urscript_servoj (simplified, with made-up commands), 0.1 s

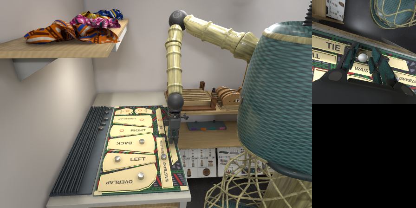R joints 109 26 35 131 -109 -44 87, 481 -102 815, 0 0 -100, -31 95 0, 39. Torso joints 719. Base. Camera 374 756 1490, 21 -86 -47, -97 -24 1
servoj([1.9099, 0.4474, 0.6161, 2.2920, -1.9061, -0.7751, 1.5227])
rq_move(167)
set_torso([0.719])
set_base([0.000, 0.000, 0.0000])

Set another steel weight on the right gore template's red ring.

servoj([1.9447, 0.4520, 0.6181, 2.2963, -1.8595, -0.7708, 1.4882])
set_base([0.000, 0.000, 0.0002])
